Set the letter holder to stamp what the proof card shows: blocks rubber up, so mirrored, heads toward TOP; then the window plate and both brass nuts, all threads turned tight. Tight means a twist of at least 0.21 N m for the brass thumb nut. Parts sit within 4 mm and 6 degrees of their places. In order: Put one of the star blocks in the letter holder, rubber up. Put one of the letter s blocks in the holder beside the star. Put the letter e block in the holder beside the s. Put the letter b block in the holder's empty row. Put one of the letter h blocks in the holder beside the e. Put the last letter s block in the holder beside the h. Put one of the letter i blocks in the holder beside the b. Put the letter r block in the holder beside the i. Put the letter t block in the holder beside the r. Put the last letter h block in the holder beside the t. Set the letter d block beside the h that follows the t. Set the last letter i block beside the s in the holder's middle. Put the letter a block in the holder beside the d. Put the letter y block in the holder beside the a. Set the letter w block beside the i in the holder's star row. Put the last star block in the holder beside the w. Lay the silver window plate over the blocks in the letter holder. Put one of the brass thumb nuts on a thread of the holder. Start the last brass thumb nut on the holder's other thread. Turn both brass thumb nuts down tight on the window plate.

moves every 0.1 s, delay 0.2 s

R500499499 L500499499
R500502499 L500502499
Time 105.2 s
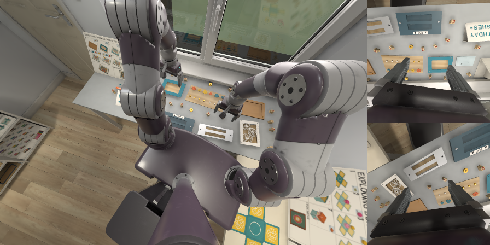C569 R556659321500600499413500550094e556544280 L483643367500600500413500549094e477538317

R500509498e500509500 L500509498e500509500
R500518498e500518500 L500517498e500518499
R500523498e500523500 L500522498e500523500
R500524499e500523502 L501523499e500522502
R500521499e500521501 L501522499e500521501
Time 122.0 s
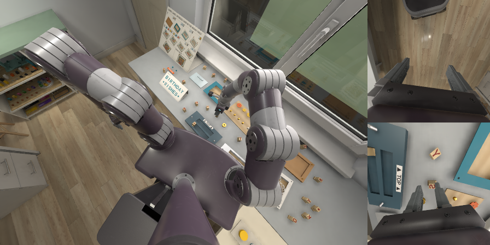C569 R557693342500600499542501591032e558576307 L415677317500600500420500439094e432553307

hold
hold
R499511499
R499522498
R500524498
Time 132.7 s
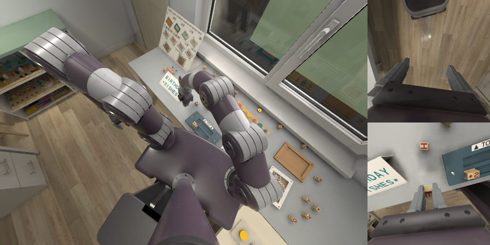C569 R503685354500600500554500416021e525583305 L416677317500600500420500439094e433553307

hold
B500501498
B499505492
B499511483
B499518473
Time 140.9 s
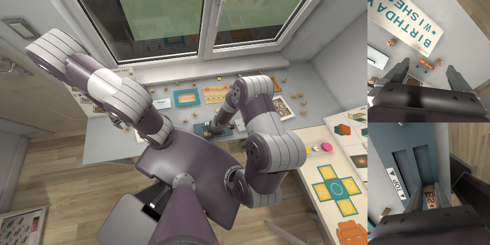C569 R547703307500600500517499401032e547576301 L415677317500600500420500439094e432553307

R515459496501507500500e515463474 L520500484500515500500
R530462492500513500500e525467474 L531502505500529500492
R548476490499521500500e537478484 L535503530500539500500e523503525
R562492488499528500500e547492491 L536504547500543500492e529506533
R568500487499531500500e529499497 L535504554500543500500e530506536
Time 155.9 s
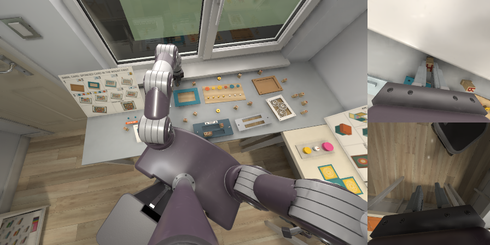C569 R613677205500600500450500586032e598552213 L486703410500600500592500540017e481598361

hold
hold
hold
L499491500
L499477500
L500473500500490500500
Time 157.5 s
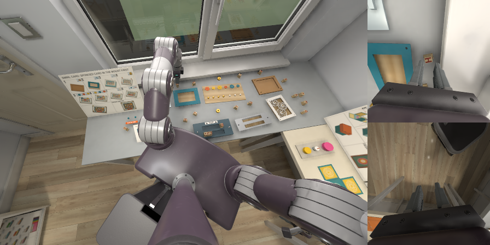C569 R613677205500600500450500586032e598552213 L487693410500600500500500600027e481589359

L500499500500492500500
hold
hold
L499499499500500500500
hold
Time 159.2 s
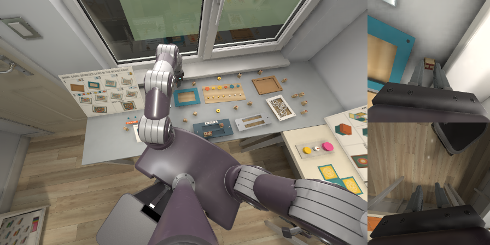C569 R613677205500600500450500586032e598552214 L487703410500600500460500591027e482598361

hold
L499496499
L500483499
L500469499
L504457493500501500500
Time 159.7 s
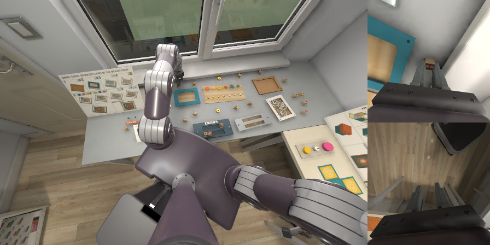C569 R613677205500600500450500586032e598552213 L487702410500600500460500591021e482597361

L509455483
L520468467499502500500
L529484452499503500500
L533494445499504500500
L533498444499504500500
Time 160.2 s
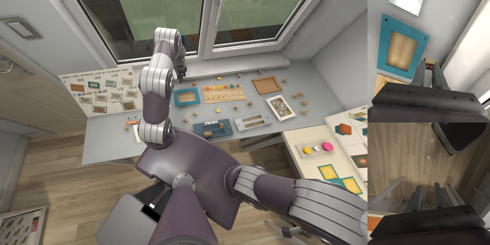C569 R613677205500600500450500586032e598552214 L493684401500600501462499592021e484578354

L534500443499504500500
L534500443499504499500
L534499443499504499500
L534499444499504499500
L534500444498504499500
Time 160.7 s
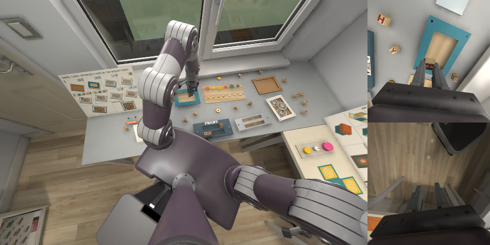C569 R613677205500600500450500586032e597552214 L512683371499600501468499595021e497566341

L533500444498504499500
L533500444499504500500
L533500444499504500500
L533503444499504499500
L533507445499504499500
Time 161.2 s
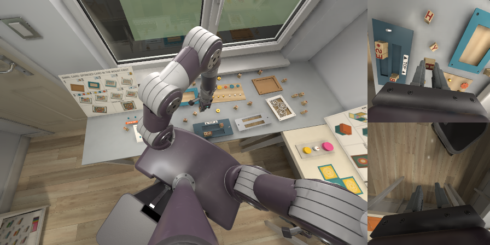C569 R612677205500600500450500586032e597552214 L531683342499600501475499597021e511562325

L532513446498504499500
L530516450498503499500
L524515461499502499500
L516511472499502499500
L507506485
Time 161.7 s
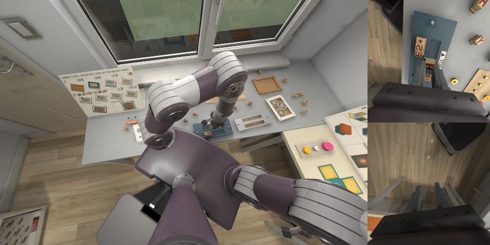C569 R612677205500600500450500586032e597552214 L548689315499600501481499598021e525565307

L502502495
hold
R499499500
hold
L499502500
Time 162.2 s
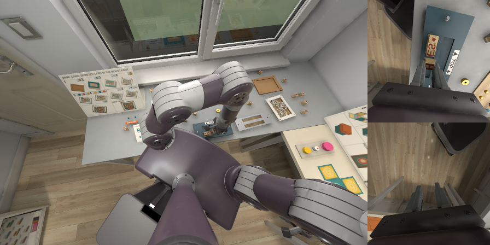C569 R612677205500600500450500586032e597551214 L551691309500600500483500598021e529568303

L499504500
L499505500
L499505500
L499505500
L499505500
L500505500
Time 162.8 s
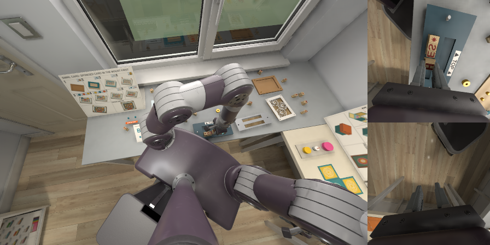C569 R612677205499600500450500586032e597551214 L551693309500600500483500598021e530570303

L500505501
L499505501
L499505500
L499505500
L499505500
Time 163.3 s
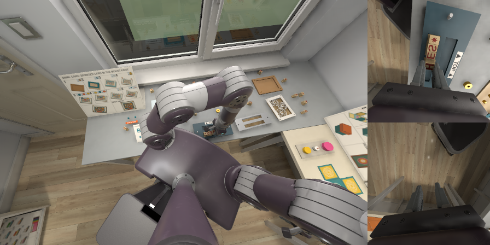C569 R612677205499600500450500586032e597551214 L551696309500600500483500598021e532573303

L499505500
L498505500
L498505500
L499504500500500500511
hold
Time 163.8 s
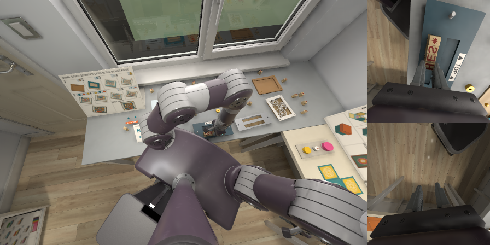C569 R612677205499600500450500586032e597551214 L551699309500600500483500598021e533575304

hold
hold
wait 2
L499483500
L498466501
L492455506500495500500
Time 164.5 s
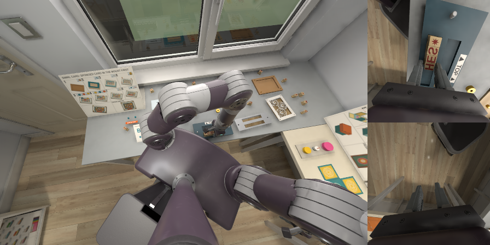C569 R612677205499600500450500586032e597551214 L550700309499600500483500598032e533576304

L484453513500487500500
L469468526500475500500
L456486538500465501500
L449496543500459501500
L448499544500458501500
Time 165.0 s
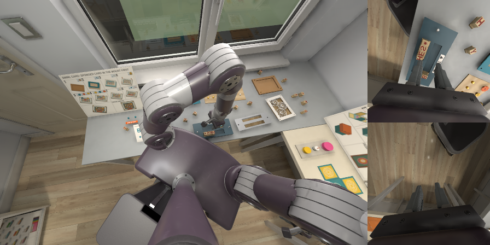C569 R612677205499600500450500586032e597552214 L541680317501600500457500590032e521559306

L448499544500458501500
L447499544501458501500
L446500544501457501500
L446500543501457502500
L444500541501455502500
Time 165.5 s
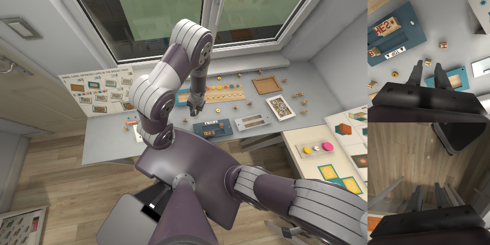C569 R612677205499600500450500586032e597552214 L514680340501600499406501535032e503556323

L441500536501453502500
L437499527501451501500
L434499518501449501500
L432500506500448502500
L432500494500449502500
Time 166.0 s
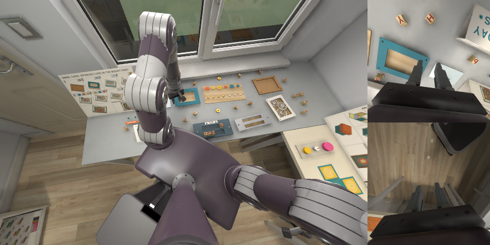C569 R613677205499600500450500586032e597552213 L483680358502600500413501452032e482557334

L434500482500450502500
L438499473500453502500
L440499467500454502500
L442500464500457502500
L442500461499457501500
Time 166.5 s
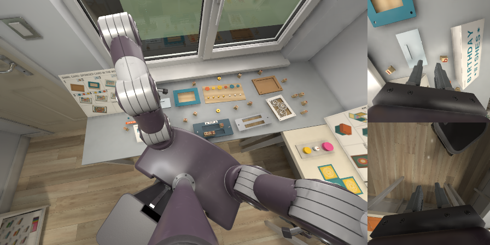C569 R613677205500600500450500586032e598552214 L449680351501600500484501401032e458557331

L444500461499458501500
L445505462499458501500
L445512462499459501500
L447521464498461501500
L452527467498464502500
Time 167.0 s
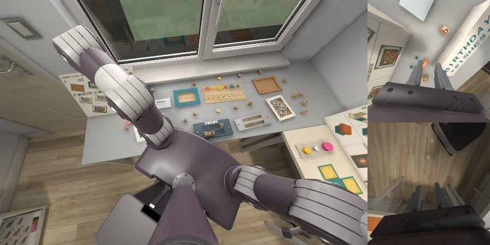C569 R613677205500600500450500586032e598552214 L419681331502600501559500419032e437557318

L462525474499471502500
L474518481499480502500
L486509490499489501500
hold
hold
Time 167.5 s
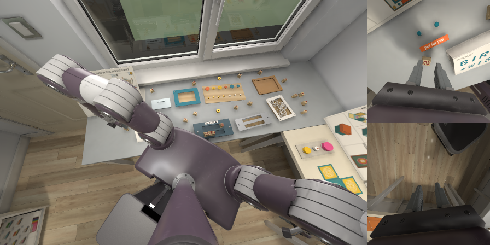C569 R613676205500600500450500586032e598552214 L400693317501600500591499459032e420569309

hold
L500500500
hold
hold
L501500500
hold
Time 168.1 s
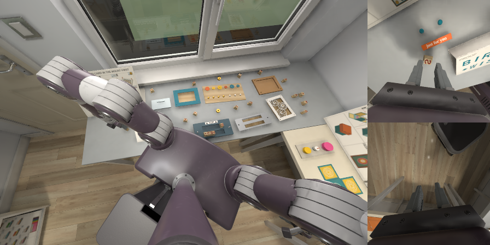C569 R613677205500600500450500586032e598552214 L399693316500600500592500460032e418570308

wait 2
L498504498
L495509496
L496512497
L499512499
L500514500
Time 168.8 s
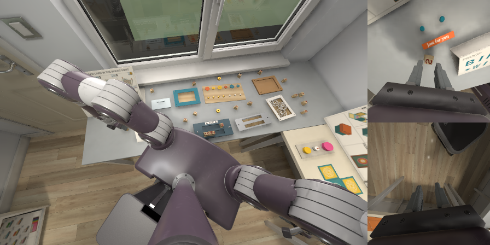C569 R613677205500600500450500586032e598552214 L398695315501600500592500460032e417572308

L500515500500500501500
L500511500
L501506501
L501502501
L501501500500500500468
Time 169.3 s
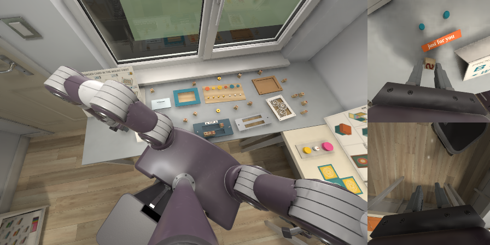C569 R613676205500600500450500586032e598552214 L397703315500600500592500460032e414578309

hold
hold
hold
L500496500
L500482500
L501466501500501500500
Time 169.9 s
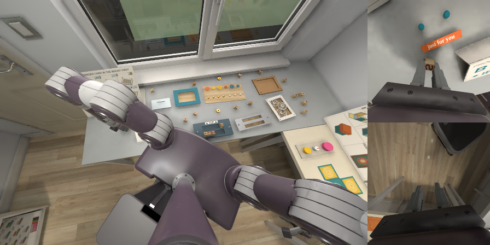C569 R613676205500600500450500586032e598552214 L398703315500600500592500460021e414579309

L506453504500504500500
L513449510500509500500
L530462521499522499500
L547480532499534499500
L555492539500540499500
